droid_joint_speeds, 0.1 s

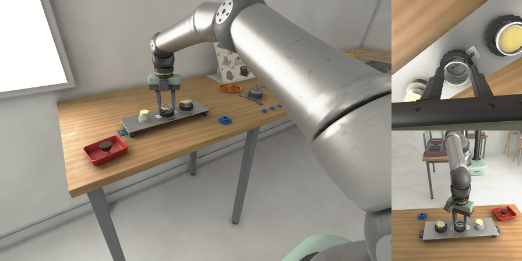R joints 18 68 29 46 -28 71 -145, 744 -91 65, 0 0 -100, -52 -86 0, 41. Torso joints 508. Base. Camera 86 203 401, 71 -47 -53, -54 -84 2

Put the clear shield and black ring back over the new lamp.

[-0.11, -0.19, 0.07, -0.01, 0.01, 0.21, -0.13, 0.69, 0.000, 0.000, 0.000, 0.00]
